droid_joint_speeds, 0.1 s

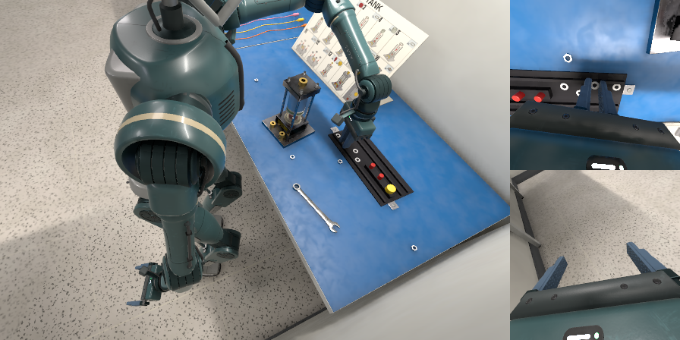R joints 1 24 -114 36 -79 43 -166, -183 -311 478, -82 -1 -57, -1 100 0, 110. L joints 104 16 -118 86 -75 68 -101, 492 53 931, 1 0 -100, -25 97 0, 14. Torso joints 406. Base. Camera 165 -491 1568, 6 55 -84, 100 2 9

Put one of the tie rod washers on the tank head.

[0.00, 0.00, 0.00, 0.00, 0.00, 0.00, 0.00, 0.00, 0.33, 0.18, 0.17, 0.32, 0.17, 0.26, 0.10, 0.90, 0.000, 0.000, 0.000, 0.00]
